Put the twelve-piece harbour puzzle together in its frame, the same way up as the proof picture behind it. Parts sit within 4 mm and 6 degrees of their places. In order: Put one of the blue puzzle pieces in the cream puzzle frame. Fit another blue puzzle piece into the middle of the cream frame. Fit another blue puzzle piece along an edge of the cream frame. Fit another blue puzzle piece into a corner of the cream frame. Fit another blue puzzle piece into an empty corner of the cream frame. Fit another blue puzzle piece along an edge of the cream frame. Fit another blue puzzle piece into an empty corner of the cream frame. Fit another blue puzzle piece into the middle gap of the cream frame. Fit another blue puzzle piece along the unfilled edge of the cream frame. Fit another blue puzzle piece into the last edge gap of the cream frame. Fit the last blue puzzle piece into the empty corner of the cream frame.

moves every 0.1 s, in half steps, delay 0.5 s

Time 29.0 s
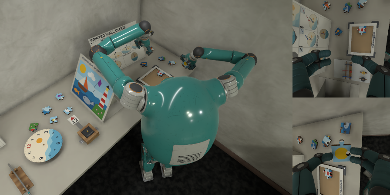C553 R594744516492588547573538443037t500473630i512527631m488527631e668681461 L504700501502593537572524435045t500532630i512469631m488470630e443666439

L382468446509490516500e457466385
L380476445504488517500e468464383
L380484443500488517500e480466385
L380494443497486514500e491466385
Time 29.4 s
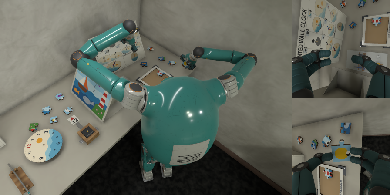C553 R594744516492588547573538443037t500473630i512527631m488527631e668681461 L482689492494587549571538441045t500532630i512469631m488469630e430662424

L381500441494484510500
L380512439488482508500
L382520439485482505500
L384528440485482501500
